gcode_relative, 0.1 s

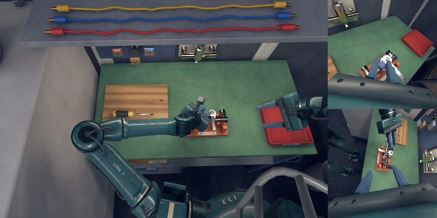R 417 -57 324, 5 56 -83, 80 47 37, 56. L 456 126 200, 62 -44 -65, -58 -81 0, 21. Base. Camera 88 240 994, 40 7 -91, 19 -98 1

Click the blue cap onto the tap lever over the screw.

T2 G91 G1 X-1.7 Y-1.8 Z-0.1 A0.3 B-0.1 C-0.3 S0.0
